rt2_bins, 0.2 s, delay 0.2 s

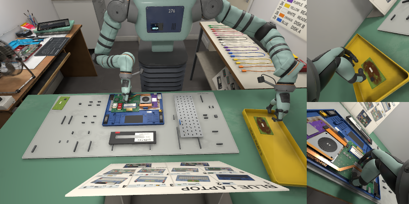R 381 -197 12, 2 0 -100, 99 -14 2, 18, tips 13 18 91, 14 59 92, 5 37 58. L 550 446 69, 3 -1 -100, -99 10 -3, 12, tips 14 -22 90, 15 -57 92, 6 -36 62. Base. Camera 928 -59 581, -68 -1 -73, 1 100 -1

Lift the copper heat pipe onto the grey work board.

0 129 127 134 128 128 128 245 128 128 128 128 128 128 128 128 128 128 128 128 128 128 128 215 128 128 128 128 128 128 128 128 128 128 128 128
